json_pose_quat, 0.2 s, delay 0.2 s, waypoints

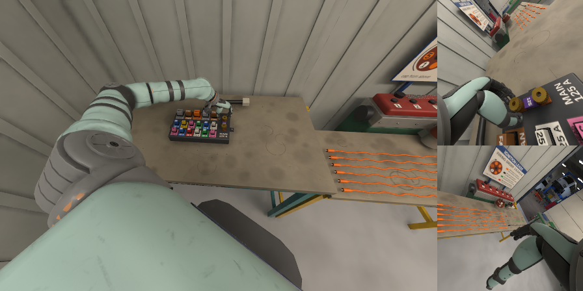R 356 -471 399, 0 0 -100, 91 -42 0, 81, tips 13 -10 103, 18 89 104, 3 90 105. L 509 332 71, -2 2 -100, -81 59 3, 29, tips 12 -19 104, 18 -61 106, 3 -60 104. Base. Camera 65 42 598, 45 33 -83, 57 -82 -2
{"right": {"position": [0.356, -0.471, 0.399], "rotation": [0.000, 0.843, 0.537, 0.001], "gripper": 0.081, "thumb": [0.013, -0.010, 0.103], "index": [0.018, 0.089, 0.104], "middle": [0.003, 0.090, 0.105]}, "left": {"position": [0.509, 0.332, 0.071], "rotation": [0.002, 0.451, -0.892, -0.013], "gripper": 0.029, "thumb": [0.012, -0.019, 0.104], "index": [0.018, -0.061, 0.106], "middle": [0.003, -0.060, 0.104]}, "base": [0.000, 0.000, 0.000]}

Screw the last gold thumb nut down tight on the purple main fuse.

{"right": {"rotation": [0.002, 0.843, 0.537, 0.003]}, "left": {"position": [0.508, 0.328, 0.072], "rotation": [0.004, 0.626, -0.780, -0.005], "index": [0.018, -0.060, 0.106]}}
